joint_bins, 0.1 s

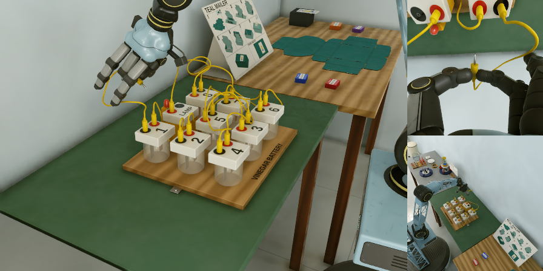R joints 13 14 27 105 -28 39 -48, 762 74 209, 48 -9 -87, 21 98 1, 4, tips 0 -16 157, 30 95 176, 0 11 160, -30 95 176. Torso joints 265. Base. Camera 215 894 598, 35 -80 -50, -92 -40 0

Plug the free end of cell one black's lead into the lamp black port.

124 132 124 133 120 120 137 0 128 128 128 128 128 128 128 128 128 128 128 128 128 128 128 128
